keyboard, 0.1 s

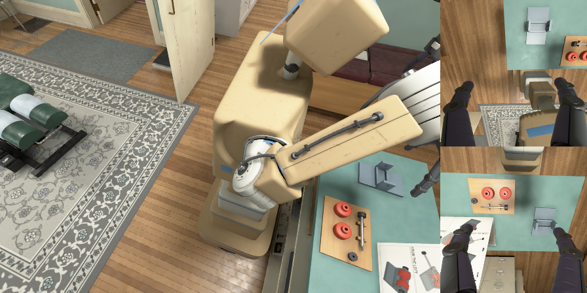R 527 481 268, 0 100 0, 36 0 93, 126, tips 0 -74 146, 0 74 147. L 615 417 544, 0 100 0, -33 0 -94, 126, tips 0 75 146, 0 -74 147. Base. Camera 1656, 2 82 57, 100 -2 0

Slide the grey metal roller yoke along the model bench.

R> a2 f5 s2 i3 e4 l1 x17 thumb 0 3 0 index 0 -3 0 L> f4 s1 q8 l1
